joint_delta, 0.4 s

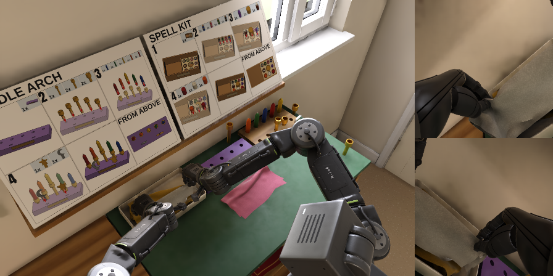R joints 109 27 -123 103 42 -58 100, 613 -83 117, 26 0 -96, 96 -1 26, 0, tips 13 32 105, 18 44 106, 3 43 107, -10 39 103, -24 40 92. L joints 108 28 -124 101 40 -55 100, 622 89 108, 27 -1 -96, -96 1 -27, 0, tips 13 -40 102, 18 -48 106, 5 -46 105, -11 -42 102, -23 -43 92. Torso joints 649. Base. Camera 23 340 1091, 52 -46 -72, -66 -75 0

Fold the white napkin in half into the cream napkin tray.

R496497499492501504497500t507542471i497476486m502485491r500500500l500501500 L498500499501500499501500t506467476i498523488m500510494r500499500l500500500 B500500500
